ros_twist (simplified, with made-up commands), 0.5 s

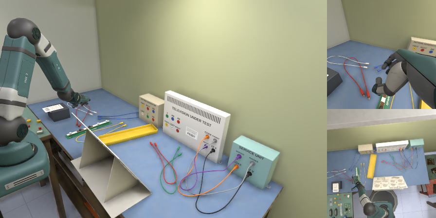R 453 374 167, 1 60 -80, 100 5 5, 16, tips 17 25 107, 17 69 108, 6 43 74. Base. Camera 13 -795 720, 63 64 -43, 73 -68 5

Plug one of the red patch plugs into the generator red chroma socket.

twist: {linear: {x: -0.019, y: 0.053, z: -0.209}, angular: {x: 0.24, y: 0.09, z: -0.07}}
gripper: {position: 0.017}
thumb: {thumb_x: 0.000, thumb_y: 0.000, thumb_z: 0.000}
index: {index_x: 0.000, index_y: 0.000, index_z: 0.000}
middle: {middle_x: 0.000, middle_y: 0.000, middle_z: 0.000}
cmd_vel: {linear: {x: 0.000, y: 0.000}, angular: {z: 0.000}}
